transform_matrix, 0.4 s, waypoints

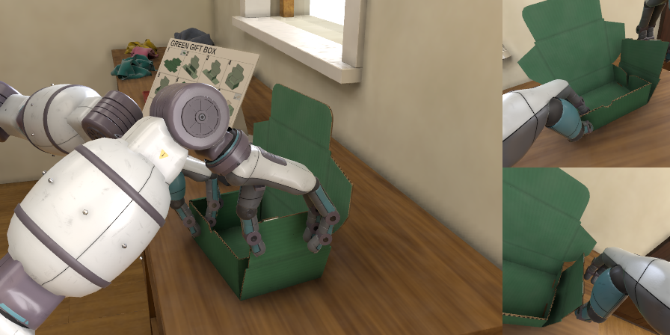R 663 -196 134, 9 4 -100, 99 -12 9, 60, tips 22 18 153, 30 98 154, 6 98 155. L 582 34 51, 8 -26 -96, -100 -7 -7, 0, tips 23 -49 153, 32 -67 154, 6 -66 154. Base. Camera 407 -845 535, 28 88 -38, 95 -30 -1
right matrix: 0.117 0.989 0.091 0.663 0.992 -0.121 0.038 -0.196 0.049 0.086 -0.995 0.134; gripper: 0.060; thumb: 0.022 0.018 0.153; index: 0.030 0.098 0.154; middle: 0.006 0.098 0.155
left matrix: 0.051 -0.995 0.082 0.582 -0.963 -0.071 -0.259 0.034 0.264 -0.066 -0.962 0.051; gripper: 0.000; thumb: 0.023 -0.049 0.153; index: 0.032 -0.067 0.154; middle: 0.006 -0.066 0.154
base: 0.000 0.000 0.000

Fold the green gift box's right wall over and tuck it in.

right matrix: -0.177 0.980 0.089 0.660 0.984 0.176 0.024 -0.198 0.008 0.092 -0.996 0.129; thumb: 0.022 0.019 0.153
left matrix: 0.049 -0.996 0.075 0.582 -0.964 -0.067 -0.259 0.034 0.263 -0.060 -0.963 0.045; thumb: 0.024 -0.078 0.141; index: 0.029 -0.048 0.146; middle: 0.007 -0.057 0.150
